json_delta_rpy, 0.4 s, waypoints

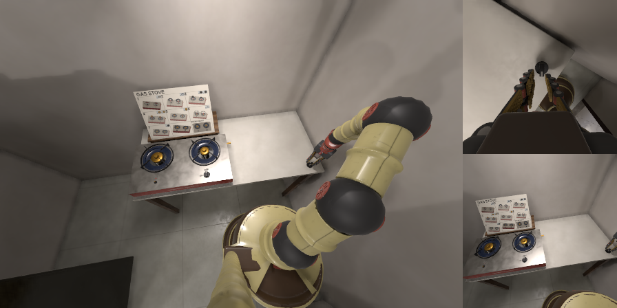R 489 -318 65, 0 1 -100, -76 -65 -1, 25. Base. Camera 43 188 957, 48 1 -88, 3 -100 0

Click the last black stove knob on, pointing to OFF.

{"arm": {"position": {"x": 3.4, "y": -19.5, "z": -3.2}, "rotation": {"roll": -0.7, "pitch": -0.3, "yaw": -2.0}}, "base": {"forward": -0.3, "left": 0.5, "turn_left": 0.0}}
